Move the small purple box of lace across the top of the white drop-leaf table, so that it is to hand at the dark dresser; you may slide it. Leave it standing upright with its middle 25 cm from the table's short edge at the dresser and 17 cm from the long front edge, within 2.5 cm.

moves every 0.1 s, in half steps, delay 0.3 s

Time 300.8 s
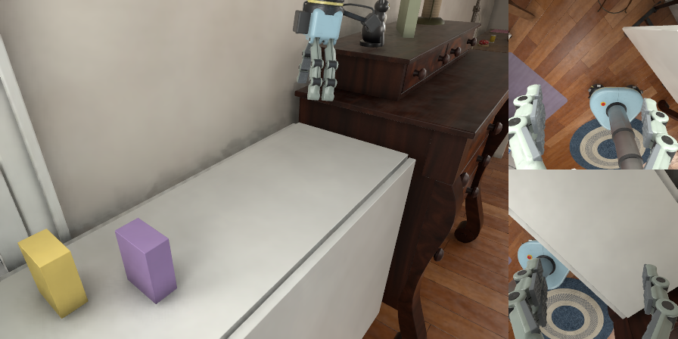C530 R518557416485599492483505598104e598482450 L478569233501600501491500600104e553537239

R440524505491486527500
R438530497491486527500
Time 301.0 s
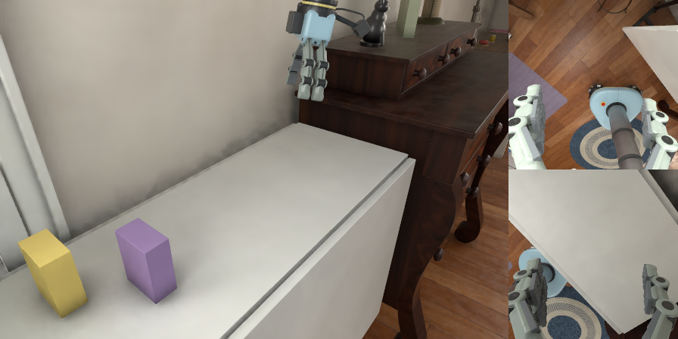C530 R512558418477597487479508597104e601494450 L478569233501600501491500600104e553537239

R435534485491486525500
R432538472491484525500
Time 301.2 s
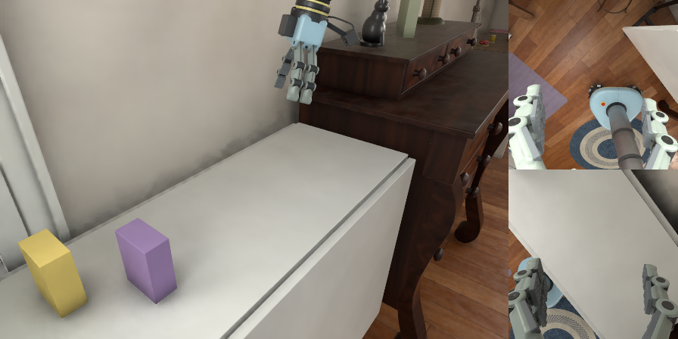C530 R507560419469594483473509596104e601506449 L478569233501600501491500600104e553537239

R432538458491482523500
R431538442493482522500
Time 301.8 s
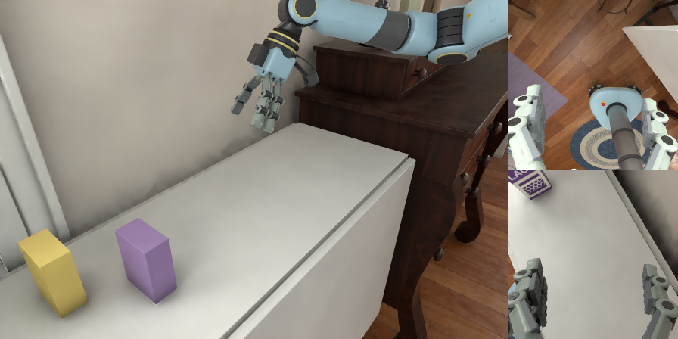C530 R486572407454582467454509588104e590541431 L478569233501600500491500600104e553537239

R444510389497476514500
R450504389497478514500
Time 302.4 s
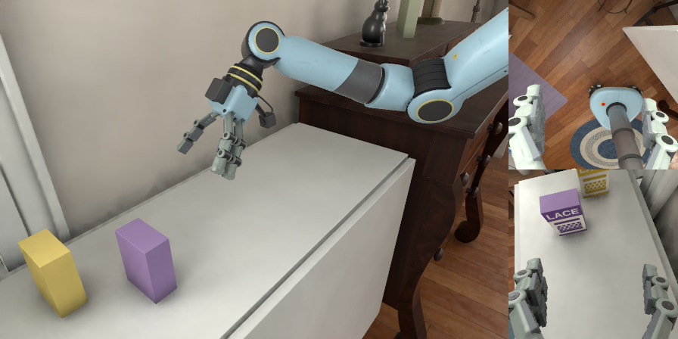C530 R468576376452573452433504574104e572556402 L479569233501600500491500600104e553537239

R485490445498490506500
R492494464498494504500
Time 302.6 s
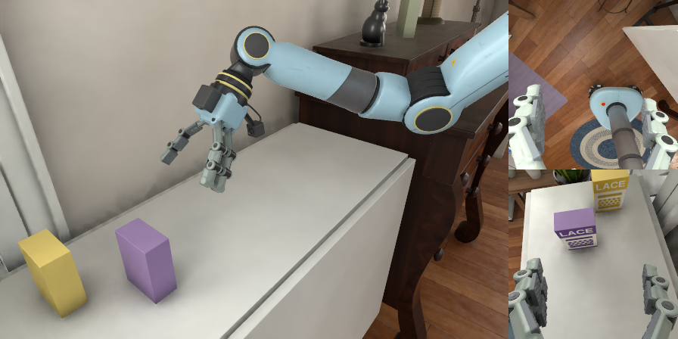C530 R465576366452571448428502569104e569557395 L478569233501600500491500600104e553537239

R497496482500496502500
hold
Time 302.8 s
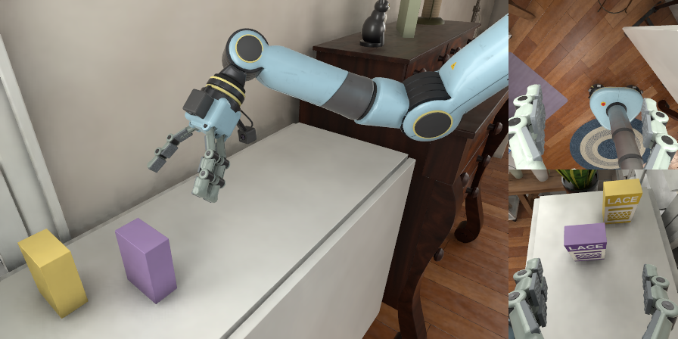C530 R463575360453570446425501566104e566557390 L479569233501600500491500600104e553537239

hold
hold
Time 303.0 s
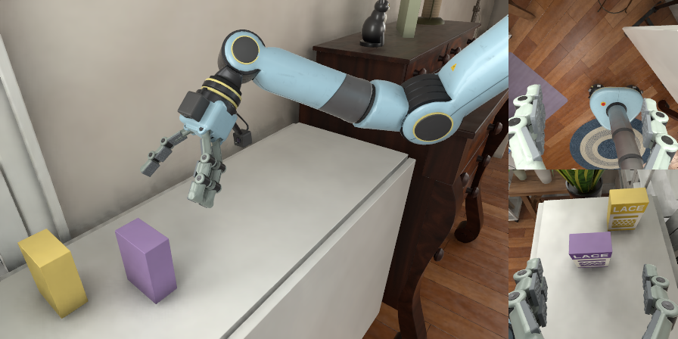C530 R462574358453570445424500565104e566557389 L479569233501600500491500600104e553537239

hold
R493512490
R485526481
R478540469 L500500500
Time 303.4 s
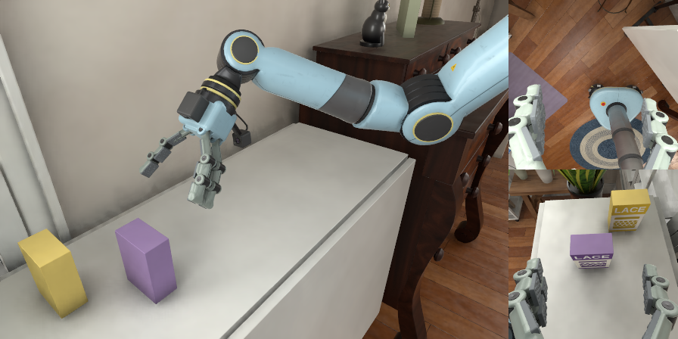C530 R462574358453570445424500565104e566557389 L479569233501600501491500600104e553537239

R476546465500498500500
R476548463
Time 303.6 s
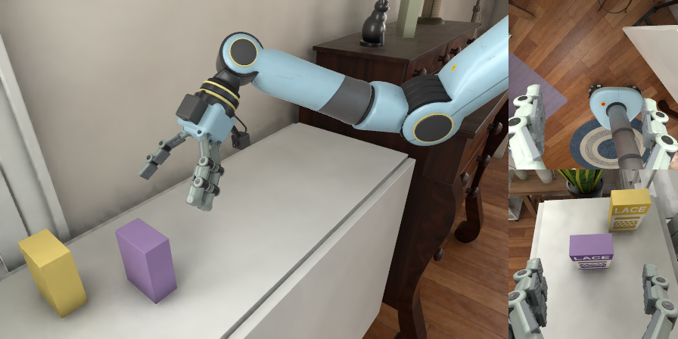C530 R461577356454570445424500565104e565557387 L479569233501600500491500600104e553537239

R476546465
R478540471500500502500
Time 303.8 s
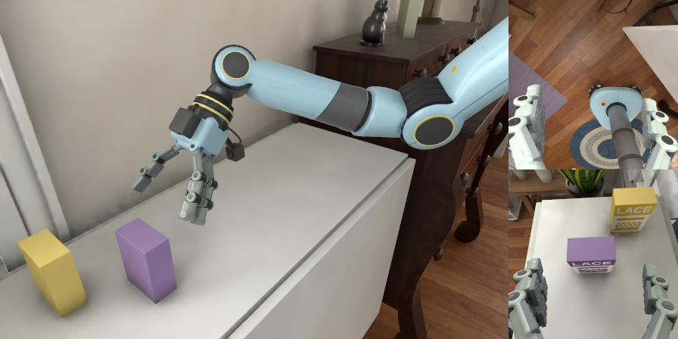C530 R458582353454570445423500564104e563557383 L478569233501600500491500600104e553537239

R483532475
R487524483
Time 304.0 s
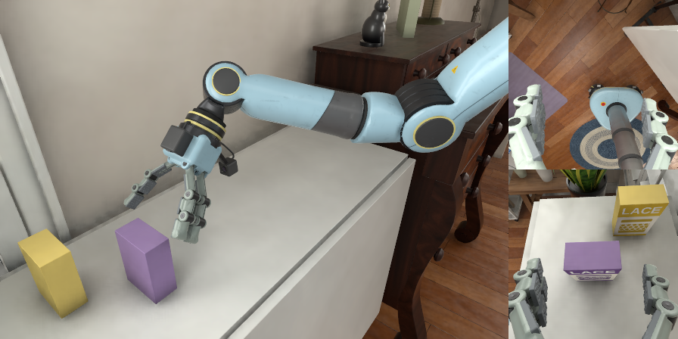C530 R455587349454570444423501564104e561556379 L478569233501600500491500600104e553537239

R491514488
R496508496
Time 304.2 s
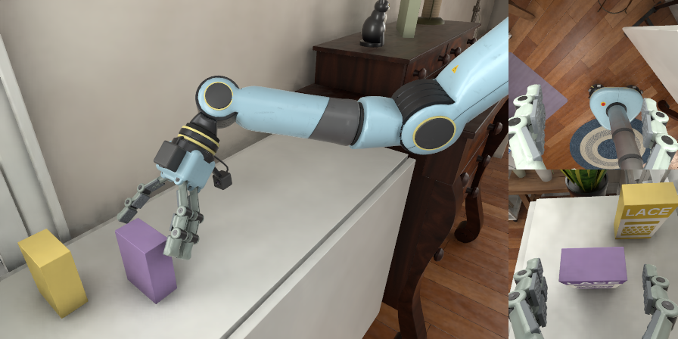C530 R453591347454569444423500563104e559555377 L478569233501600500491500600104e553537239

hold
R502498500
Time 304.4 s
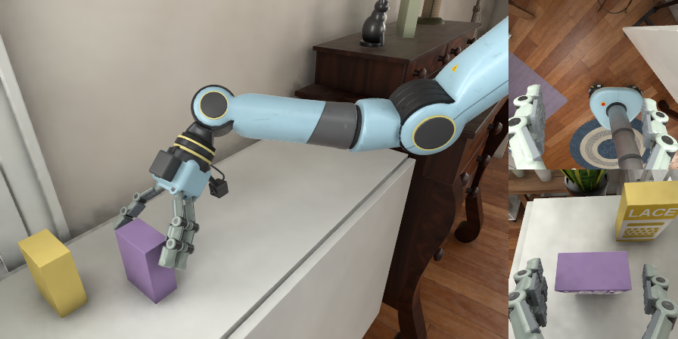C530 R452592345454569444423500564104e558555375 L478569233501600500491500600104e553537239

hold
hold
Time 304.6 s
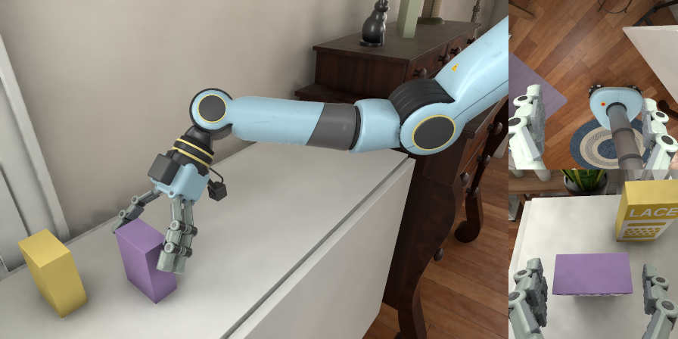C530 R452593345454569444423500564104e558555375 L478569233501600501491500600104e553537239

R500500500500506500500
R500500502500512500500
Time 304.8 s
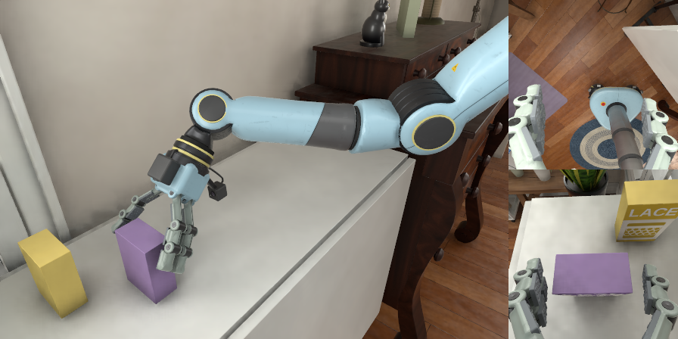C530 R452593345454569445423500564104e558555375 L478569233501600501491500600104e553537239

R500500502500518500500
R500498502500520500500
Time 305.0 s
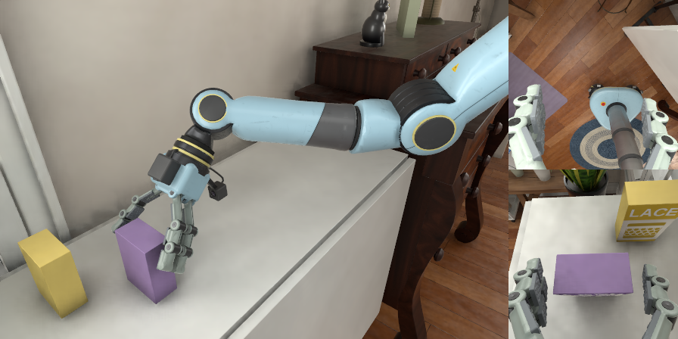C530 R452593345453569445424500565104e559555375 L478569233501600501491500600104e553537239

R500498502500520500500
R500500502500518500500
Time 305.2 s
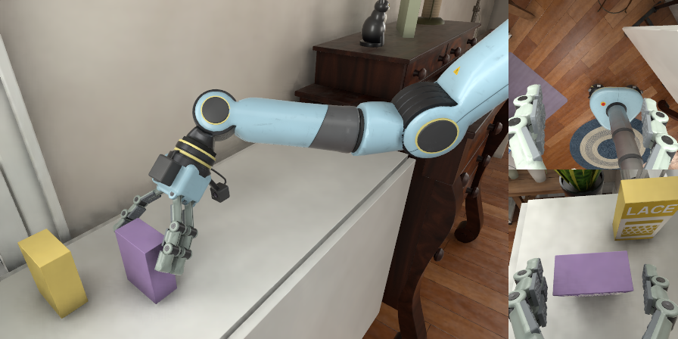C530 R452593345450569448428500569104e560557374 L478569233501600501491500600104e553537239

R500498502
R502500502500504500500
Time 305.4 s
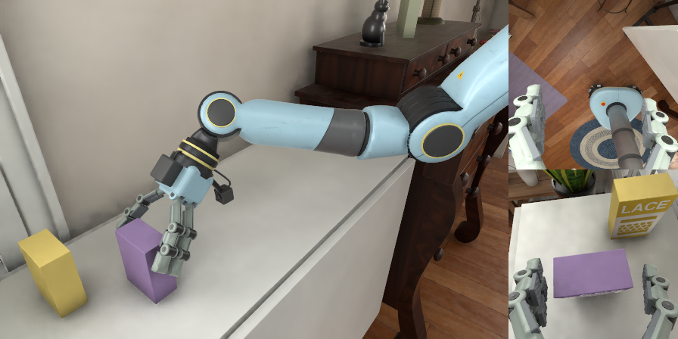C530 R452593346447569452433500574104e562558374 L478569233501600501491500600104e553537239

hold
hold
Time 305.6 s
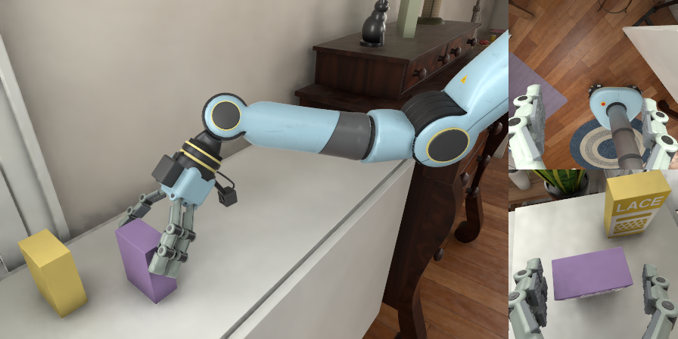C530 R452593346444569454436500577104e563559373 L478569233501600501491500600104e553537239

R500498500
hold
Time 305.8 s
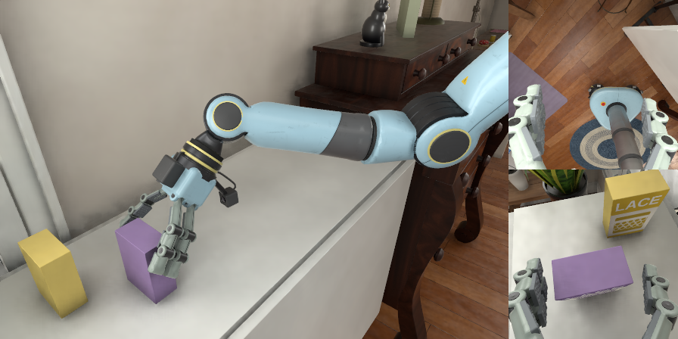C530 R452593346444569454437500577104e564559373 L478569233501600501491500600104e553537239

hold
hold
R502498500500500500466
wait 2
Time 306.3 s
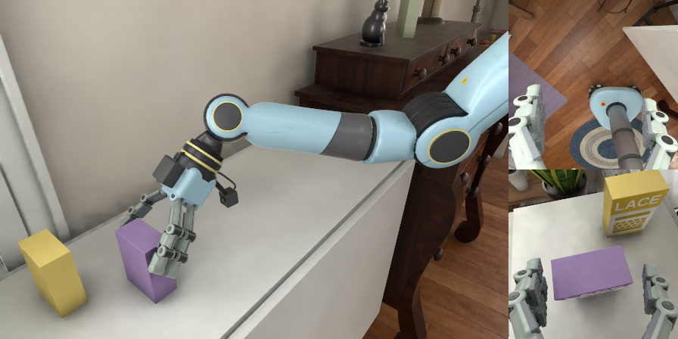C530 R452593346444569454437500577104e564559373 L478569233501600501491500600104e553537239

hold
hold
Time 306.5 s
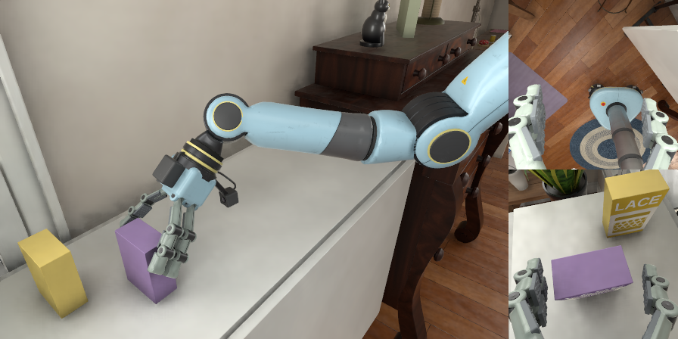C530 R452593346444569454437500577096e564559373 L478569233501600501491500600104e553537239

hold
R500498502
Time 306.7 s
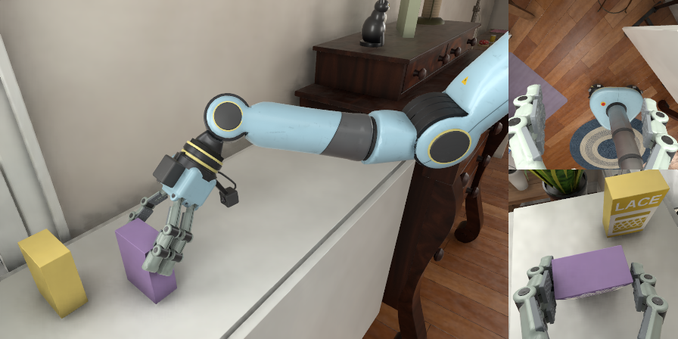C530 R452593346444569454437500577080e564559373 L478569233501600501491500600104e553537239

R502490504500504500500
R504480506500508500500
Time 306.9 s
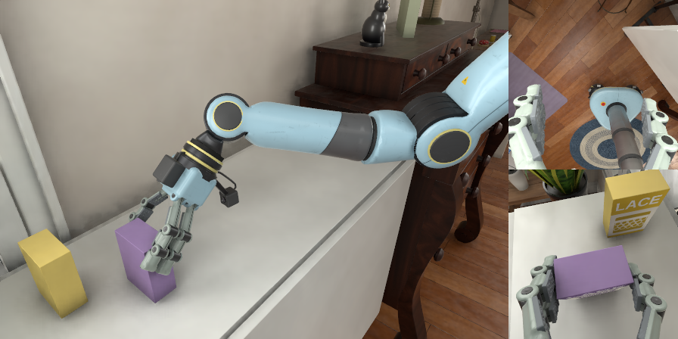C530 R452593346444569454437500577077e564559373 L478569233501600501491500600104e553537239

R511470515500514500500
R519468527500520500500
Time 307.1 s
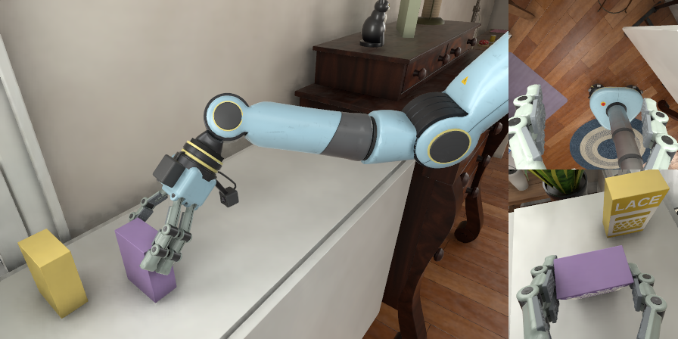C530 R452592346444569455437500578077e564560373 L478569233501600501491500600104e553537239

R532472544500526500500
R541478556500532500500
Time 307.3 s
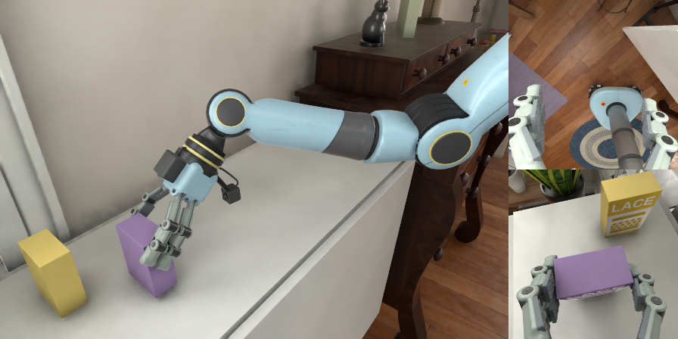C530 R453589347442569457441500581077e565561373 L478569233501600501491500600104e553537239

R548488566500536500500
R552496571500536500500
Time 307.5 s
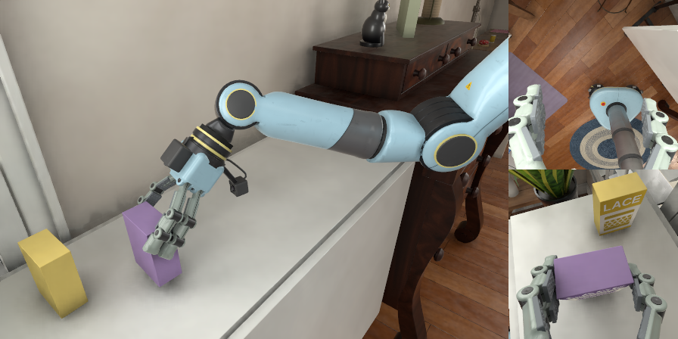C530 R456586351438569463449500586077e569563375 L478569233501600501491499600104e553537239

R554500573500536500500
R554500575500538500500
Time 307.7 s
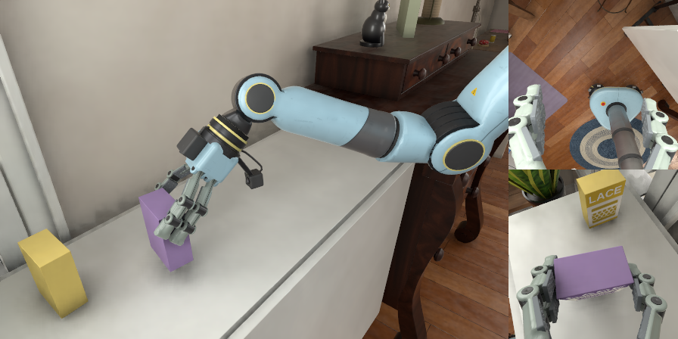C530 R461585358434569471460500592077e575566379 L478569233501600501491499600104e553537239

R554500575500538500500
R554502573500538500500
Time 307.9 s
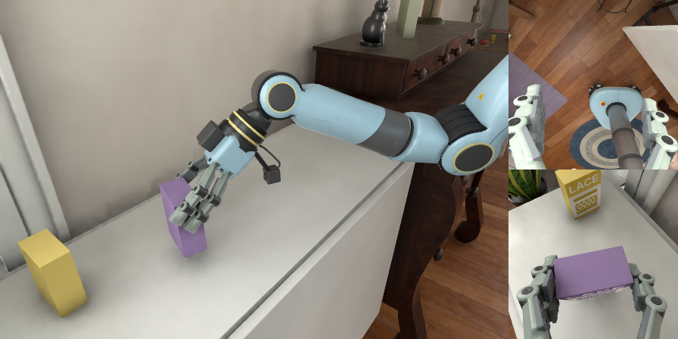C530 R466585365431569479471500596077e582568383 L478569233501600501491499600104e553537239

R554502573502538500500
R556500575502540498500
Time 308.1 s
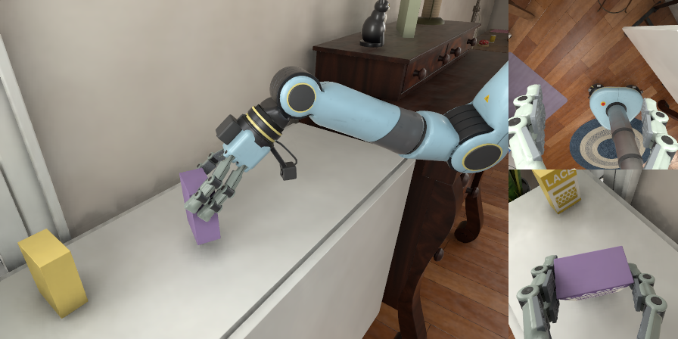C530 R472584373429569488485501599077e588570388 L478569233501600501491499600104e553537239

R556500575502540498500
R556502575500538498500
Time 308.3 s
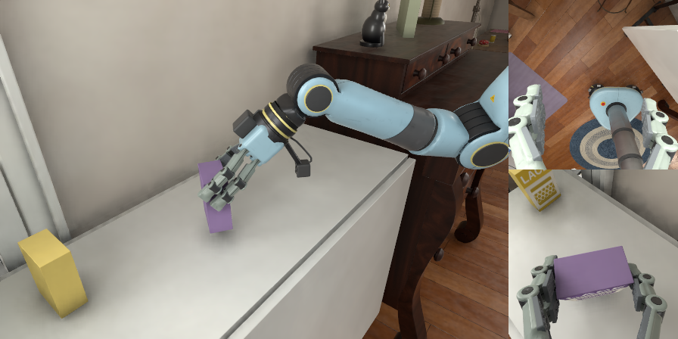C530 R478585380428569498498501600077e594570392 L478569233501600501491499600104e553537239

R556502575500538500500
R556502577502538500500
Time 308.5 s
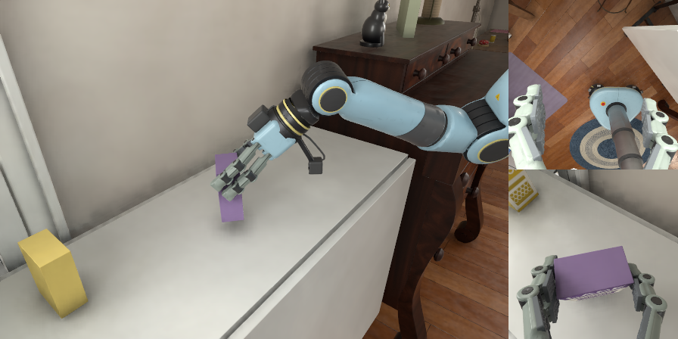C530 R483584387428569508512500599077e599569397 L478569233501600501491499600104e553537239

R558502577502540500500
R558502575502540498500
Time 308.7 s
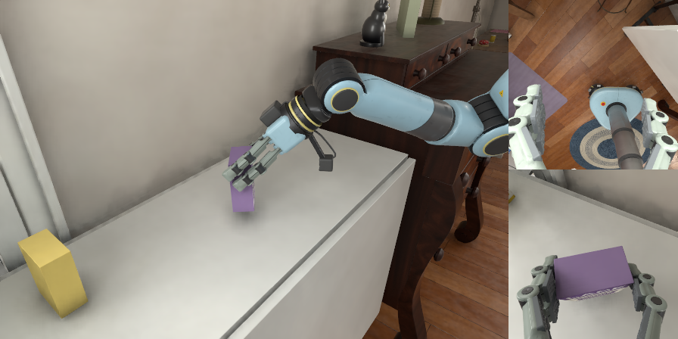C530 R489585395430569517524501597077e604568402 L478569233501600501491499600104e553537239

R558500575500540498500
R558500575500538498500
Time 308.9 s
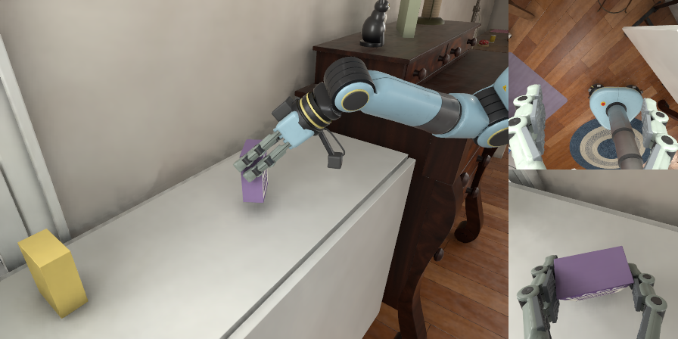C530 R495585403433569526537501593077e608566407 L478569233501600501491499600104e553537239

R558502575502538498500
R558504575502538498500
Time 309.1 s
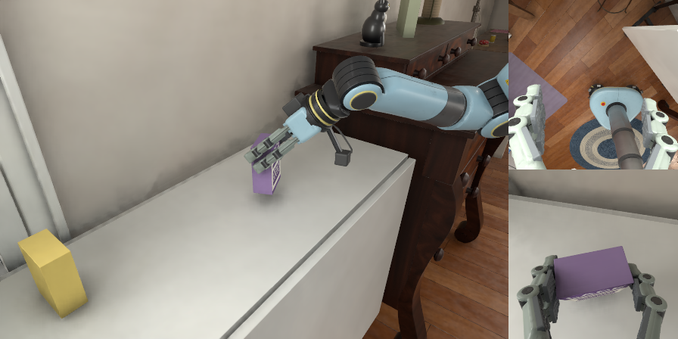C530 R501585410437569535549501587077e611563412 L478569233501600501491499600104e553537239

R556508569500538500500
R549514561500534500500
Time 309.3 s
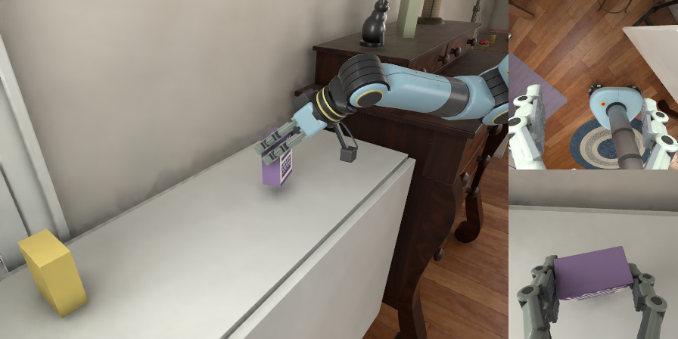C530 R507585417442570543560501580077e614559419 L478569233501600501491499600104e553537239

R541520550502528498500
R532522538502522498500
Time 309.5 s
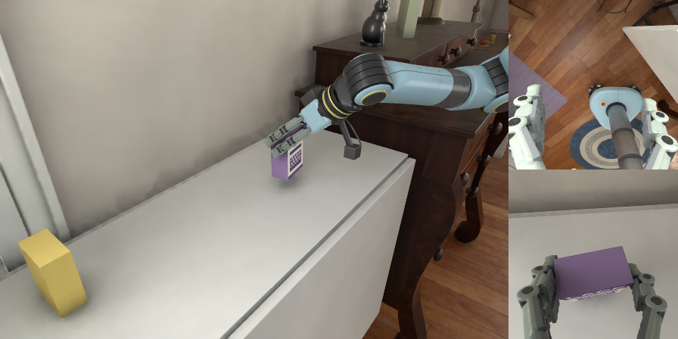C530 R512585424448569550570501571077e616554424 L478569233501600501491499600104e553537239

R521520523500516498500
R513516513500510500500
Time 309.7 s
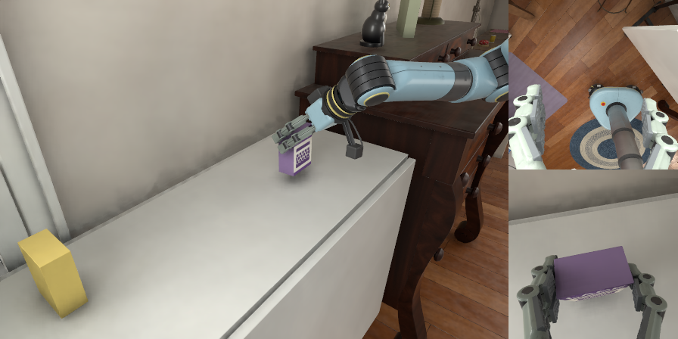C530 R517588430454569555577501564077e618552426 L479569233501600501491500600104e553537239

R506508506500506500500
R502502502
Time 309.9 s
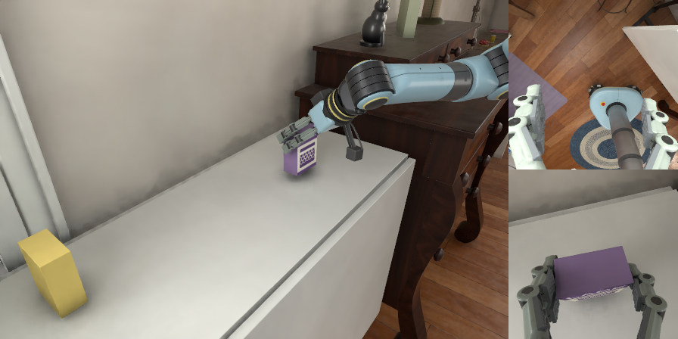C530 R519590432458570558581500559077e618552426 L478569233501600501491500600104e553537239

hold
hold
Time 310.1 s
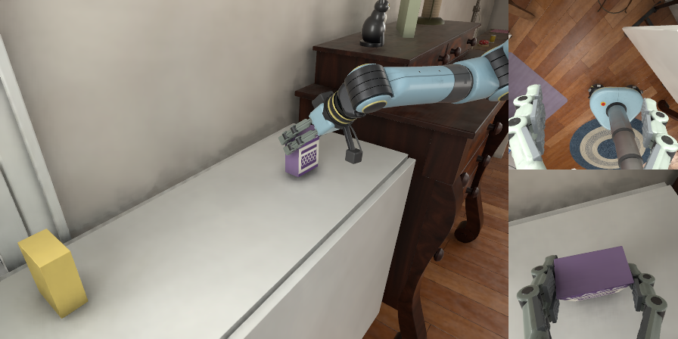C530 R520591433459570559582500557077e619552426 L478569233501600501491500600104e553537239

R500500500
R502504500
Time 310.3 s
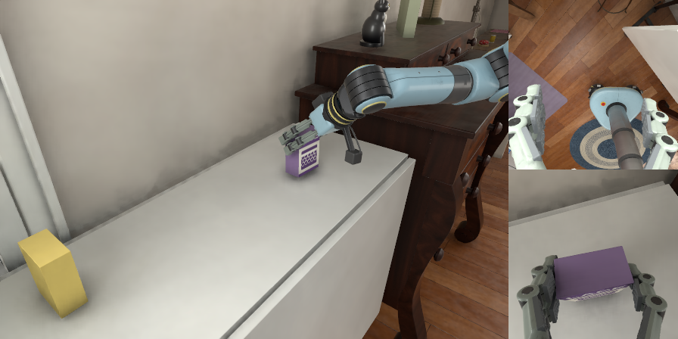C530 R519591433459570559582500557077e618553425 L478569233501600501491500600104e553537239

R502508500
R502512500
R500512498
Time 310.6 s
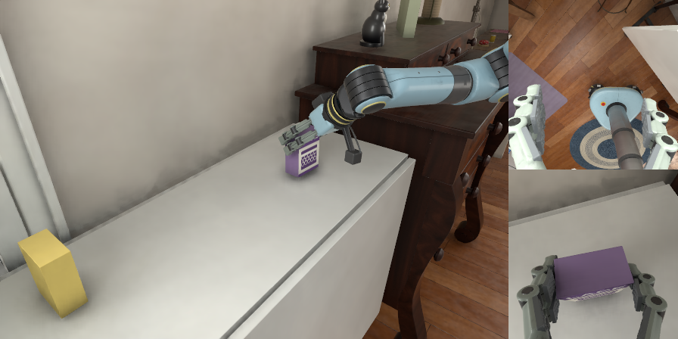C530 R519591433459570559582500557077e618553425 L478569233501600501491500600104e553537239

R500498500
hold
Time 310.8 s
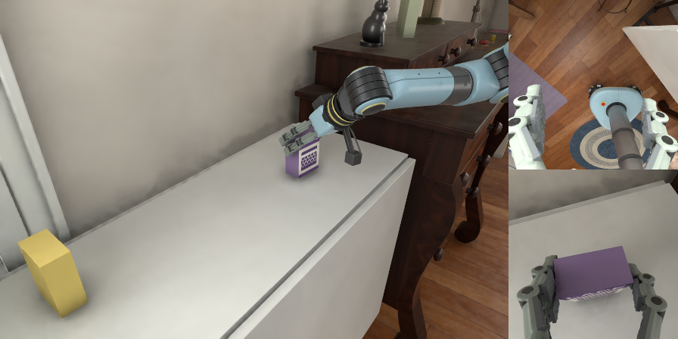C530 R520592433459570559582500557077e619554424 L478569233501600501491500600104e553537239

hold
hold
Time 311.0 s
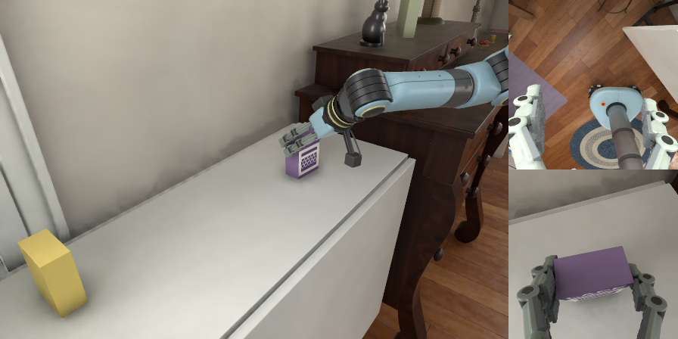C530 R520592433459569560582500557077e619554424 L479569233501600501491499600104e553537239

R502498498
hold
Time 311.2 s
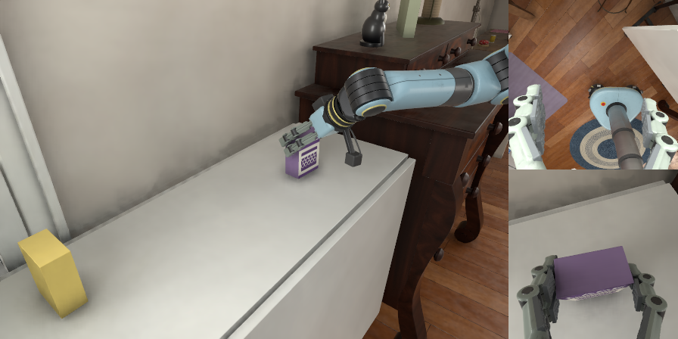C530 R519592433459570559582500557077e619553425 L478569233501600500491500600104e553537239

R500500500500500500525
R502498498
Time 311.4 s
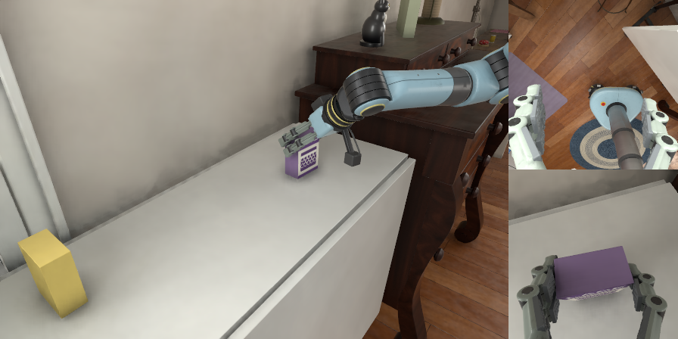C530 R519592433459570559582500557077e619553425 L478569233501600501491500600104e553537239

hold
R502498496
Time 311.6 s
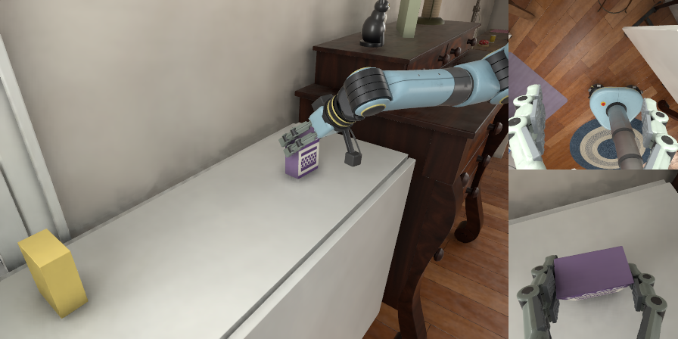C530 R519592433459570559582500557077e619553425 L478569233501600501491500600104e553537239

R504496496
R507484490
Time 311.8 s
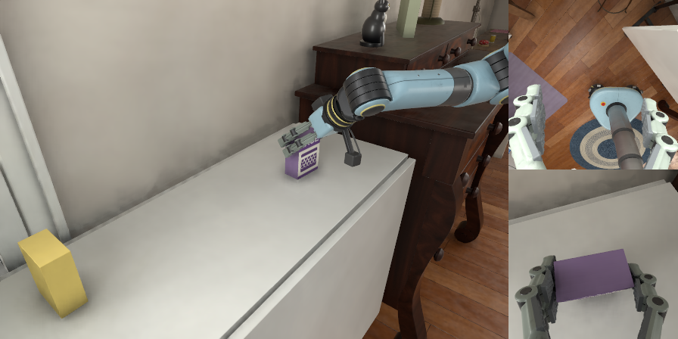C530 R520592433459570559582500557091e619553425 L478569233501600500491500600104e553537239

R515468483
R522450471502500502500
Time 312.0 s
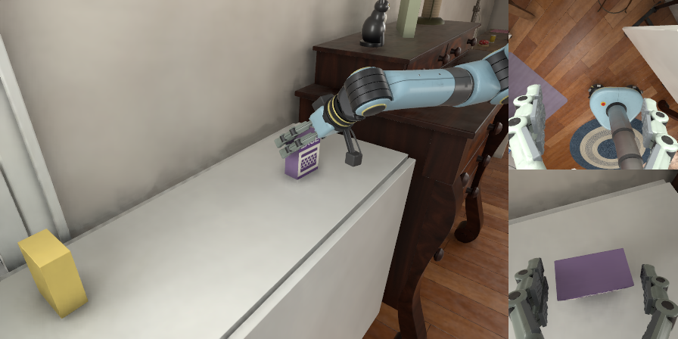C530 R520592433459570559582500557104e619554424 L479569233501600501491500600104e553537239

R528438460504500502500
R535428450504500502500
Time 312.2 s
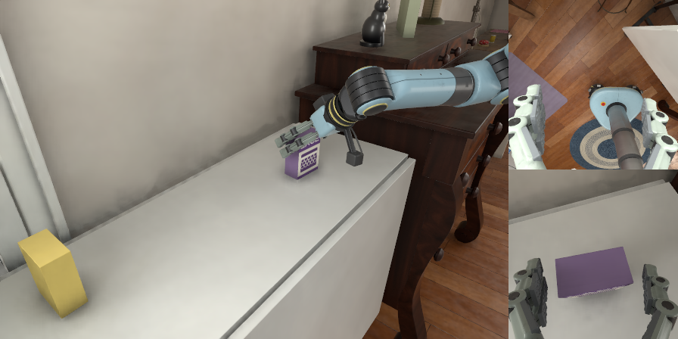C530 R521590431459570559582500557104e619552426 L478569233501600500491500600104e553537239

R539424446504500502500
R537428448
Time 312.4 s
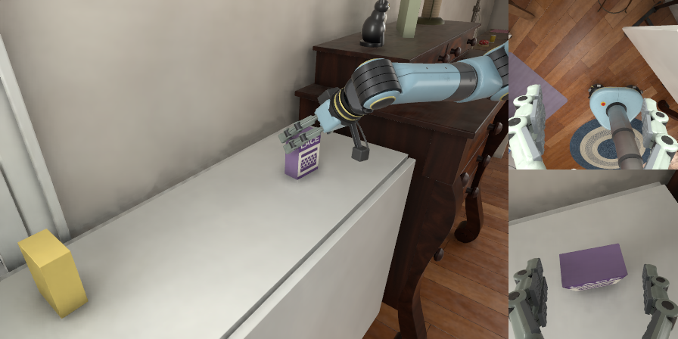C530 R523585428458569559582501557104e620552426 L478569233501600501491500600104e553537239

R532438454504502502500
R526452463
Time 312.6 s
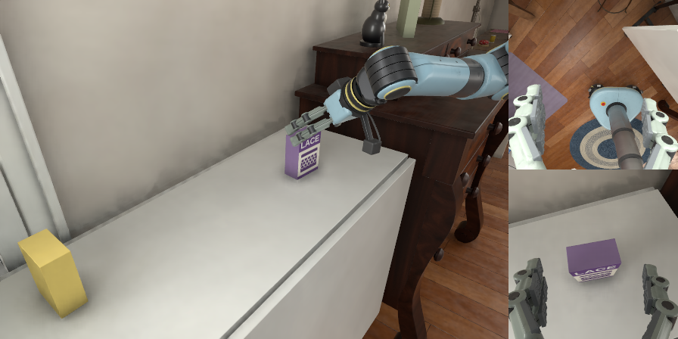C530 R527577423458568560582501557104e620552426 L478569233501600500491500600104e553537239

R521466473
R511480487
